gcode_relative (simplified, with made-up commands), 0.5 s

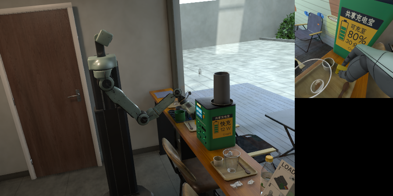R 118 665 91, -7 34 -94, 98 21 0, 6, tips 20 38 148, 21 73 150, 8 53 77, -14 51 68. Base. Camera 1809 26 881, -94 14 -31, 18 98 -11

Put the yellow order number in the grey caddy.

G91 G1 X-14.3 Y-0.9 Z85.4 A-0.1 B0.0 C17.2 S0.0
M100 (thumb) 0.0 -1.3 0.8
M100 (index) 0.2 1.1 0.5
M100 (middle) 0.1 0.1 2.7
M100 (ring) 0.0 -0.3 1.1
